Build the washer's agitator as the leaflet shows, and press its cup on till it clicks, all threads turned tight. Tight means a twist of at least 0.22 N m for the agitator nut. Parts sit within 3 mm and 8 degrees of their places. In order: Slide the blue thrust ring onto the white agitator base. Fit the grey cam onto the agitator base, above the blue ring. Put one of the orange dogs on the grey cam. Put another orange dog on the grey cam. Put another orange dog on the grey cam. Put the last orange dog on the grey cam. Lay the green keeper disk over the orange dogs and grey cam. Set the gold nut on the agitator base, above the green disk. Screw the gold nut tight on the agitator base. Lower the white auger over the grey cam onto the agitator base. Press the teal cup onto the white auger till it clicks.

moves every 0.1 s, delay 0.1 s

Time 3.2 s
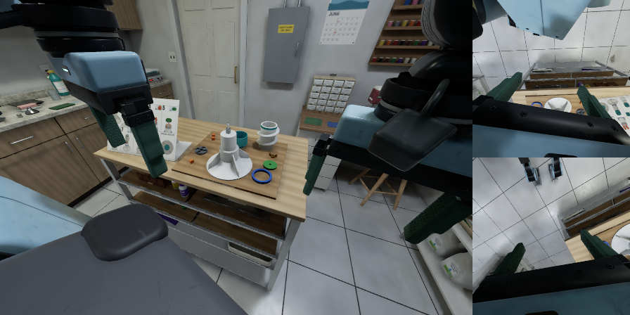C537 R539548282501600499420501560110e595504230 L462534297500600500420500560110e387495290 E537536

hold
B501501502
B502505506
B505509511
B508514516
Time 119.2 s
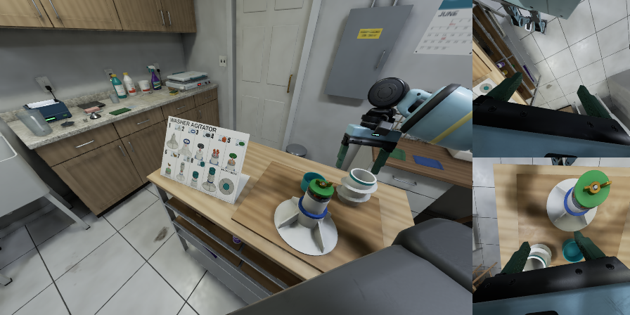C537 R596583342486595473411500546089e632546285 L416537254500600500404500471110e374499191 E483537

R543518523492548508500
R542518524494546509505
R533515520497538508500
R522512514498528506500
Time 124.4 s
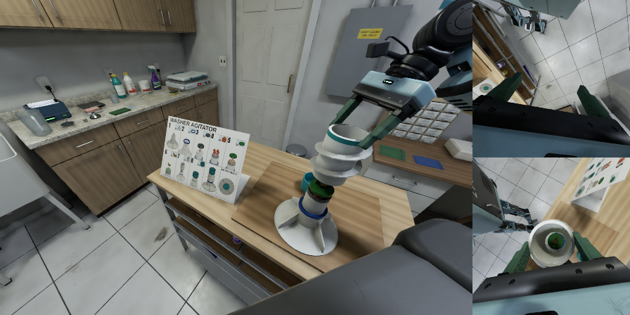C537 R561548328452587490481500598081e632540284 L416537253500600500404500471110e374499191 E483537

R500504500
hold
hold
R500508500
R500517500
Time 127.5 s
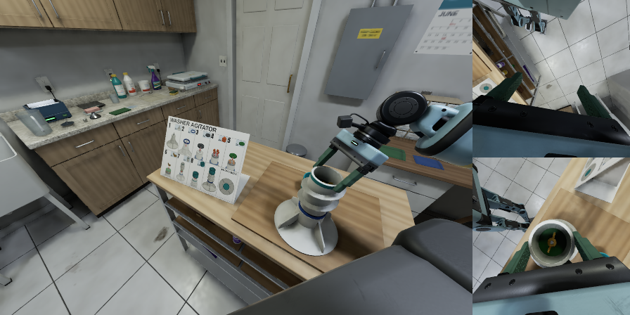C537 R561579328451587490481500598095e637547275 L416537253500600500404500471110e374499191 E483537

hold
R500495500
R500485499
R504476507
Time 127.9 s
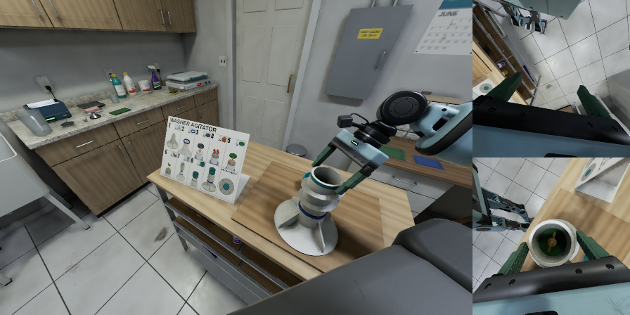C537 R561576328451587490481500598095e637547275 L416537253500600500404500471110e374499191 E483537

R511471522501500500503
R519480538500500500507
R525499549
R527515554500500500505
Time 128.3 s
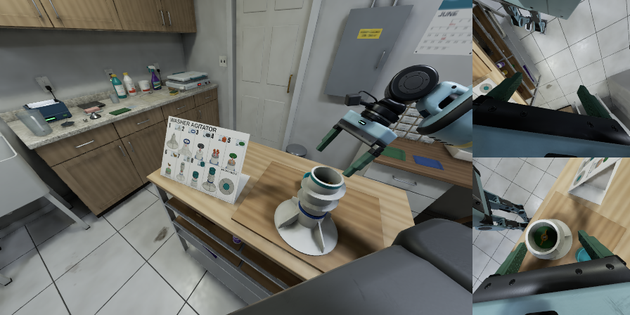C537 R569569342451587490481500598102e633545284 L416537253500600500404500471110e374499191 E483537

R528521555
R525524549500500499503
R520526538
R514528527
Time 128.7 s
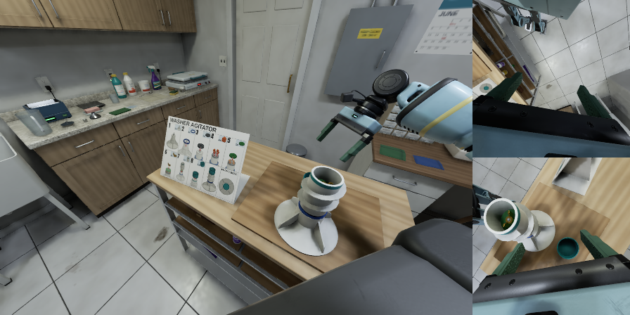C537 R579578363451587490481501598110e625547295 L416537253500600500404500471110e374499191 E483537

R510530519
R507532513e495505506
R505533508e497505504
R502533505
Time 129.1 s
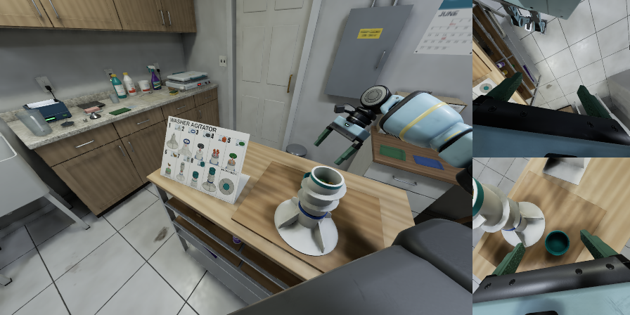C537 R583592369451587490481501598110e622550298 L416537253500600500404500471110e374499191 E483537

R501533502
R500534500
R500533500
R500531500
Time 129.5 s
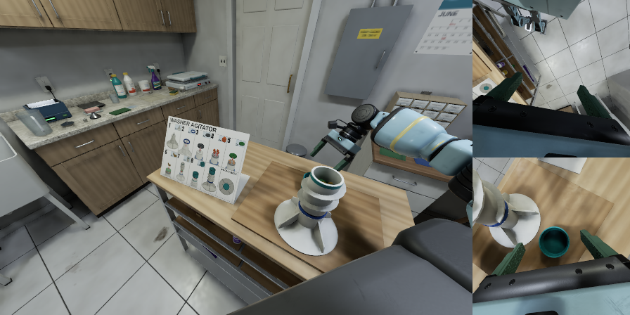C537 R583607370451587490481500598110e622554298 L416537253500600500404500471110e374499191 E483537

R501527500
R500518500
R500508500
hold
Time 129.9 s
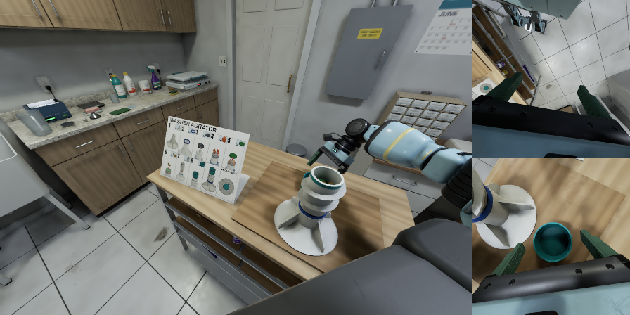C537 R583615370451587490481500598110e621557299 L416537253500600500404500471110e374499191 E483537

hold
R499507499
R499514498
R499517499500499500500
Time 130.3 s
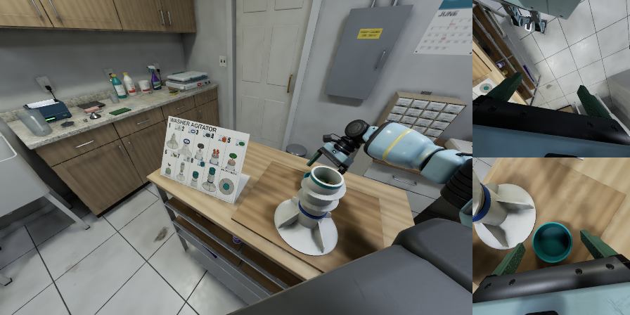C537 R583618369451587490481500598110e621558299 L416537253500600500404500471110e374499191 E483537

R500515500
R500514500
R501512500
R500507500
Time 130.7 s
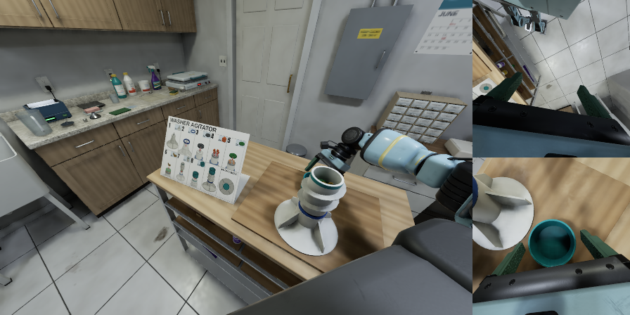C537 R583624369451587490480500598110e620560299 L416537253500600500404500471110e374499191 E483537

R500502500
hold
R500500500500500500473
hold
hold
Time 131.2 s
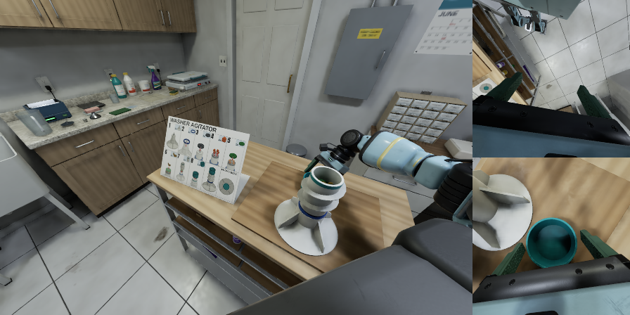C537 R583624369451587490480500598103e620560299 L416537253500600500404500471110e374499191 E483537

hold
hold
hold
hold
R500500500500500500490
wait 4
R500488500
R500473500e505487497
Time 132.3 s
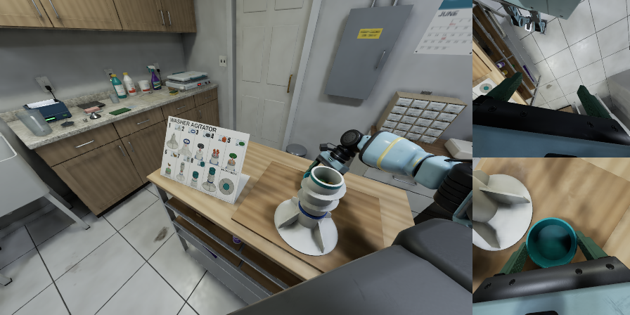C537 R583624369451587490480500598091e620560299 L416537253500600500404500471110e374499191 E483537

R500455500
R500443499
R499436499
R500435499
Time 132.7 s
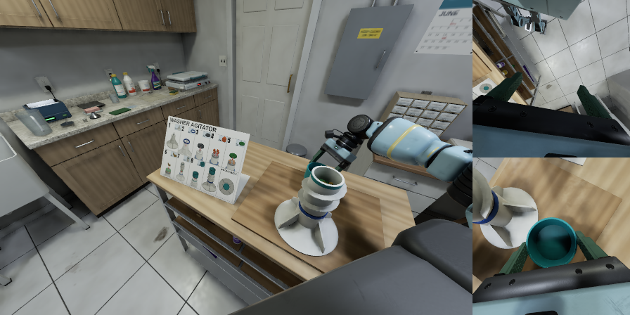C537 R583599369451587490480500598091e622552298 L416537253500600500404500471110e374499191 E483537

R499435498
R498436495e498479501
R496439484
R495444471
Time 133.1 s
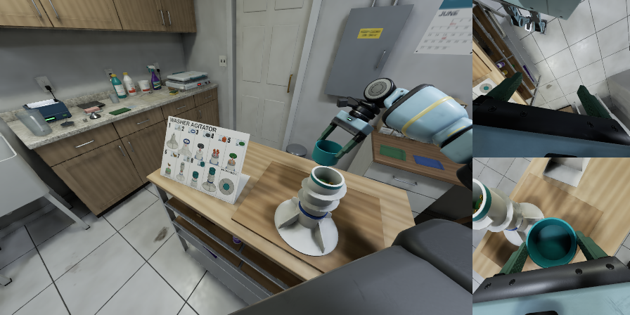C537 R582575367452587490480500598091e623544297 L416537253500600500404500471110e374499191 E483537

R493456457
R491465447
R491472444
R491478447
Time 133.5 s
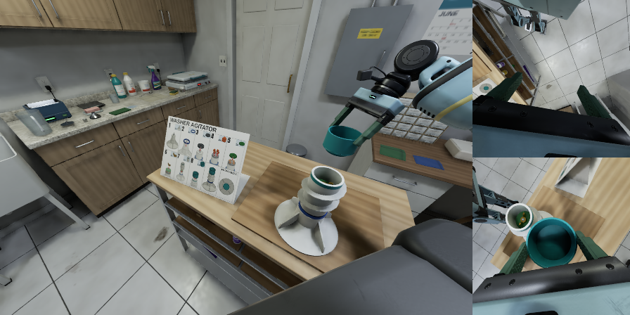C537 R578555345452587491480499598091e631542286 L416537253500600500404500471110e374499191 E483537

R492492457
R494506468
R497515483
R499519494
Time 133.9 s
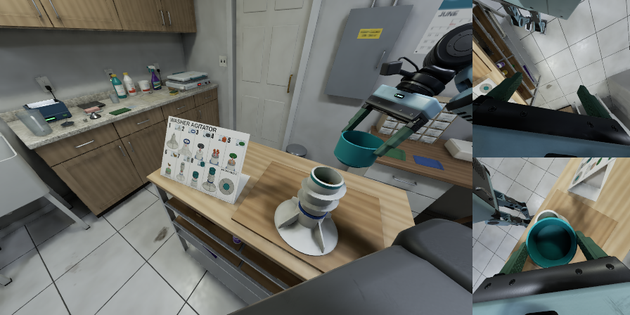C537 R576556330452587490480500598091e636544276 L416537253500600500404500471110e374499191 E483537

R499514499
hold
hold
hold
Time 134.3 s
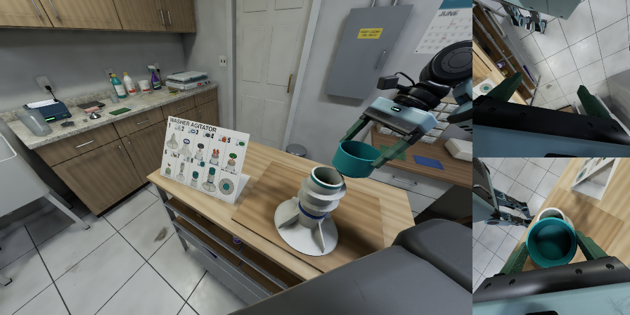C537 R576559330452587490480500598091e637545275 L416537253500600500404500471110e374499191 E483537

R491501499
R482502497
R476502496
R475502496
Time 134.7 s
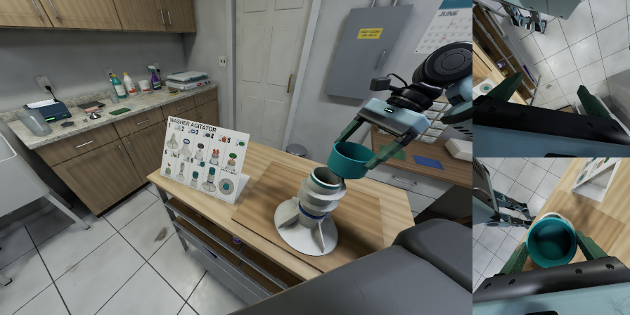C537 R569560329452587490480500598091e636545277 L416537253500600500404500471110e374499191 E483537

R477502496
R481502497
R489503498
R496504500
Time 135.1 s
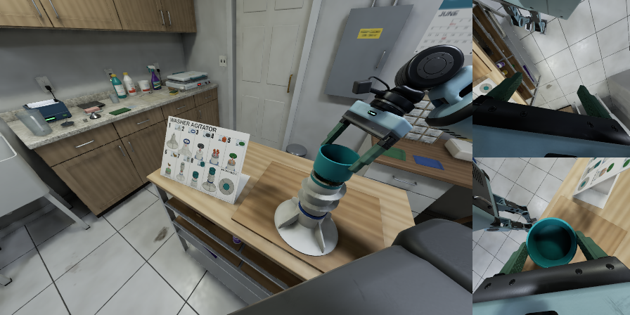C537 R561561328452587490480500598091e635545279 L416537253500600500404500471110e374499191 E483537

R500506500
R501507500
R500505500
R500502500
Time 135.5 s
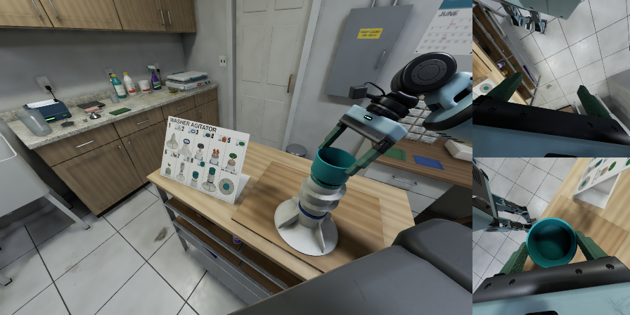C537 R561564328451587490480500598091e635545279 L416537253500600500404500471110e374499191 E483537

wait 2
R500501500
R500503500
R500505500
R501506500
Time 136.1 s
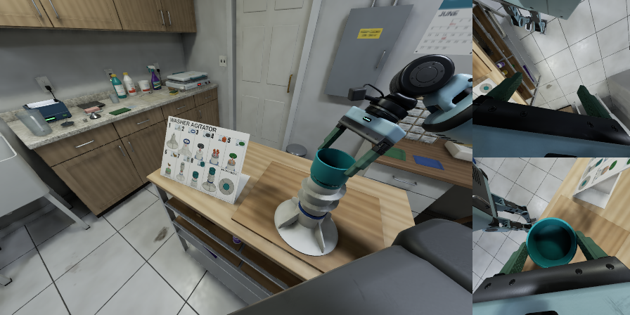C537 R561565328452587490480500598091e635545278 L416537253500600500404500471110e374499191 E483537

R501506500
R500507500
R500510500
R500512500
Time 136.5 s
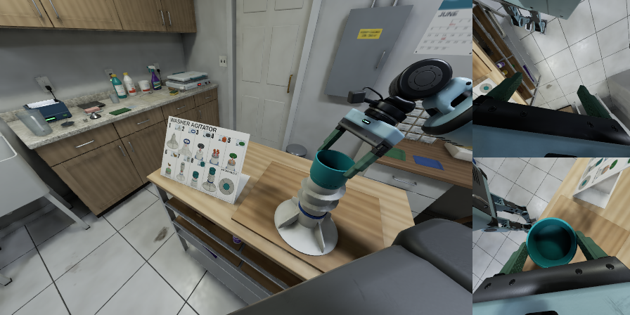C537 R561565328451586490480500598091e636545278 L416537254500600500404500471110e374499191 E483537

R500514500500500499500
R500516501
R501501501500500500500 L501500502
R501501501500500499500
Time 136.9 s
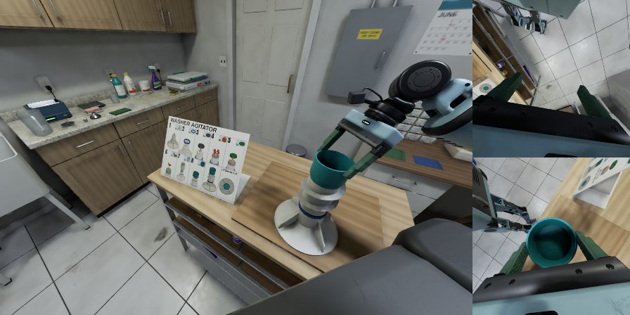C537 R562566328450586490480500598091e636546278 L416537254500600500404500471110e374499192 E483537

hold
hold
hold
L500500500
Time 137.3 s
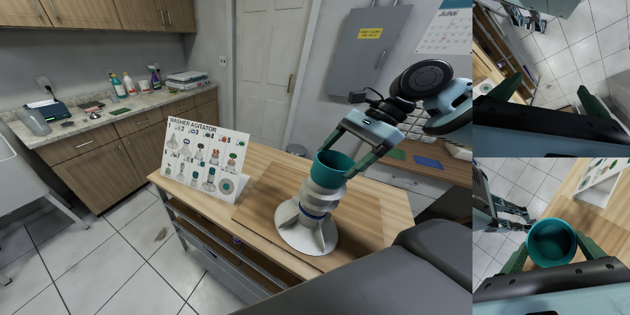C537 R561566328450586490480500598091e636545278 L416537253500600500404500471110e374499191 E483537

R500500500
R500499500
R500497500
hold
R500498500501500499500
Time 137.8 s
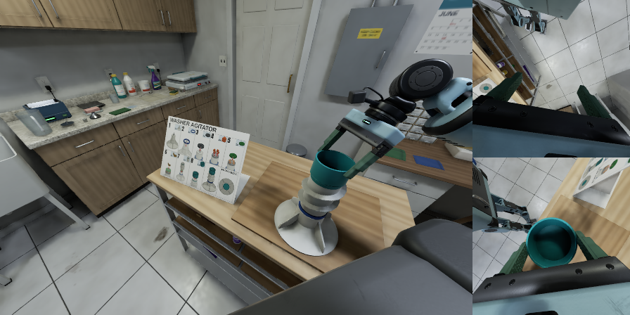C537 R561565328451586490480500598091e636545278 L416537253500600500404500471110e374499191 E483537

hold
hold
hold
R501501501
R501502501500500500519
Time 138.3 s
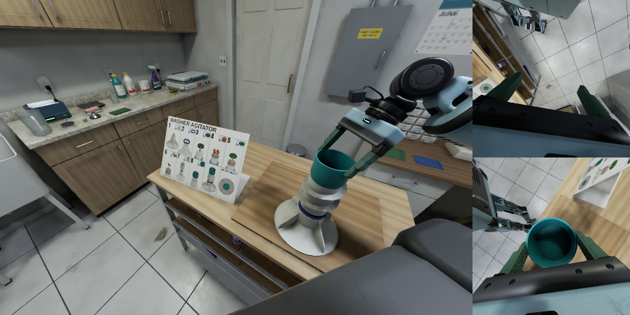C537 R561565328451587490480500598091e636545278 L416537253500600500404500471110e374499191 E483537

hold
hold
R500501500
R500499500
R500491500
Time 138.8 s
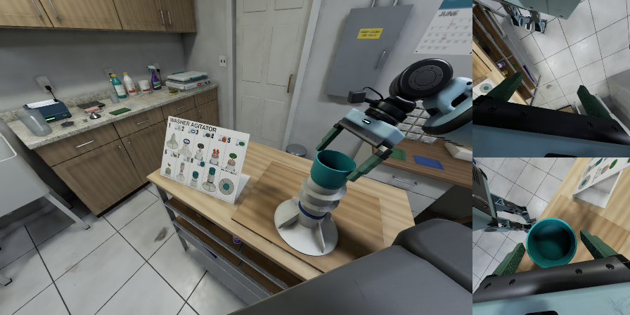C537 R561565328451587490480500598110e636545278 L416537253500600500404500471110e374499191 E483537

R500480499
R501470497
R503466493
R510472481
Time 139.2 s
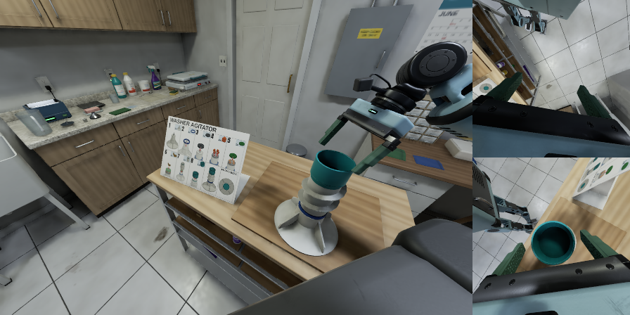C537 R562554326451587490480500598110e634544281 L416537253500600500404500471110e374499191 E483537

R518480469
R522486461
R522490461
R517494470
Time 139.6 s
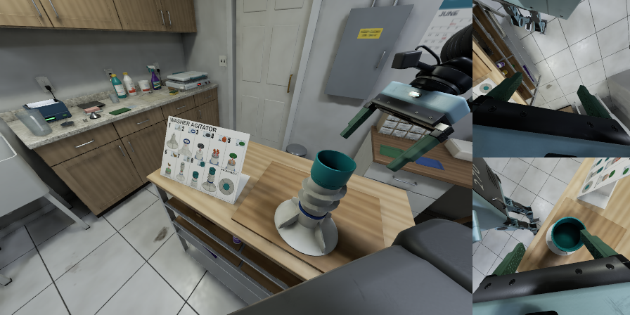C537 R569547313451587491480500598110e639544269 L416537253500600500404500471110e374499191 E483537

R511496480
R505498491
hold
hold
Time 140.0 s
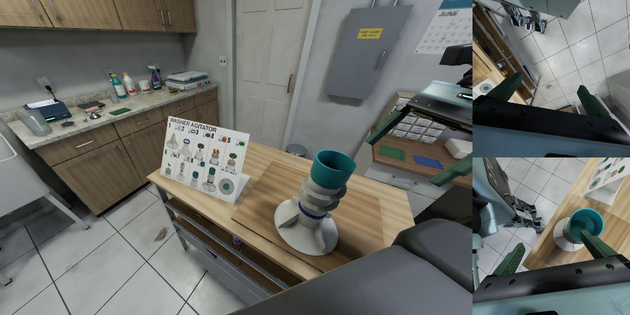C537 R574545306451587490480500598110e641545265 L416537253500600500404500471110e374499191 E483537

R500500500
hold
hold
hold
